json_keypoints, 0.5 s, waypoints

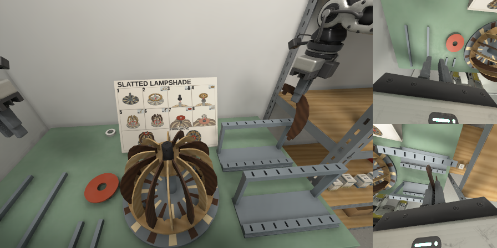R 553 -315 283, 1 0 -100, 52 -85 0, 4. L 379 420 271, 0 0 -100, -2 -100 0, 18. Base. Head 2 38. Camera 126 3 508, 78 3 -62, 4 -100 0
{"right": {"points": [551.8, -315.6, 403.4, 546.6, -305.4, 283.3, 558.9, -325.5, 283.4]}, "left": {"points": [379.8, 420.2, 391.4, 379.0, 401.1, 271.4, 379.8, 439.6, 271.5]}, "base": [0.0, 0.0, 0.000], "head": [0.042, 0.669]}

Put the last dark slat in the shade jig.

{"right": {"points": [541.7, -199.1, 458.6, 532.4, -196.7, 338.5, 551.8, -201.4, 338.6]}, "left": {"points": [379.7, 420.4, 391.5, 379.0, 401.2, 271.5, 379.8, 439.7, 271.5]}}
